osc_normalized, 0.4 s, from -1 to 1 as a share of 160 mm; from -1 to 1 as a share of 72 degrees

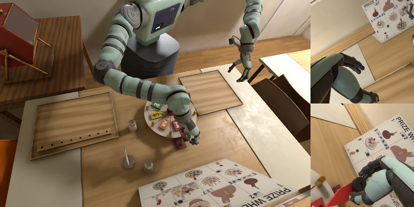R 636 -352 127, -1 -1 -100, 100 -1 -1, 40, tips 13 13 104, 18 65 105, 3 66 105. L 595 42 192, -9 -28 -96, -94 33 -1, 57, tips 13 -4 104, 18 -74 105, 4 -74 105. Base. Camera 684 -635 706, -37 42 -83, 68 73 7

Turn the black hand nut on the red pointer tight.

[-0.004, -0.005, 0.002, -0.001, 0.002, 0.630, 0.02, 0.000, 0.000, 0.000, 0.000, 0.000, 0.000, 0.000, 0.000, 0.000, 0.000, 0.000, 0.000, 0.000, 0.000, 0.000, -0.44, 0.000, 0.000, 0.000, 0.000, 0.000, 0.000, 0.000, 0.000, 0.000, 0.000, 0.000, 0.000]
